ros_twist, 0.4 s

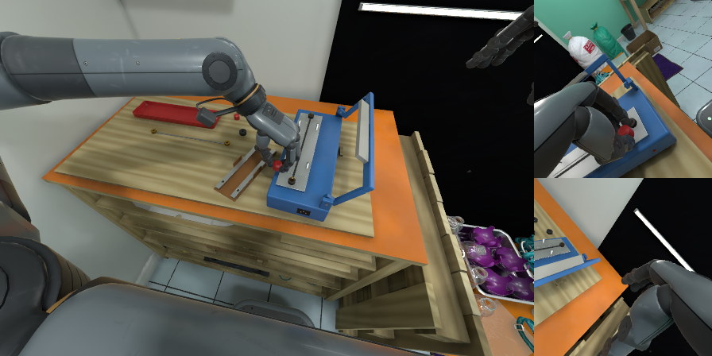R 523 -304 320, 0 0 -100, 97 26 0, 96, tips 17 -13 122, 29 106 123, 6 107 125, -18 107 121. L 425 51 136, 0 0 -100, 10 100 0, 10, tips 18 -34 122, 25 -62 125, 6 -59 124, -14 -43 56. Base. Camera 123 13 482, 59 12 -80, 19 -98 0

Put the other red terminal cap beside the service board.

right_twist: {linear: {x: 0.000, y: 0.000, z: 0.000}, angular: {x: 0.00, y: 0.00, z: 0.00}}
right_gripper: {position: 0.096}
right_thumb: {thumb_x: 0.000, thumb_y: 0.000, thumb_z: 0.000}
right_index: {index_x: 0.000, index_y: 0.000, index_z: 0.000}
right_middle: {middle_x: 0.000, middle_y: 0.000, middle_z: 0.000}
right_ring: {ring_x: 0.000, ring_y: 0.000, ring_z: 0.000}
left_twist: {linear: {x: 0.038, y: 0.263, z: -0.075}, angular: {x: 0.00, y: 0.00, z: 0.69}}
left_gripper: {position: 0.000}
left_thumb: {thumb_x: -0.003, thumb_y: 0.010, thumb_z: 0.007}
left_index: {index_x: 0.000, index_y: -0.008, index_z: 0.005}
left_middle: {middle_x: 0.000, middle_y: -0.005, middle_z: 0.004}
left_ring: {ring_x: 0.000, ring_y: 0.000, ring_z: 0.000}
cmd_vel: {linear: {x: 0.000, y: 0.000}, angular: {z: 0.000}}
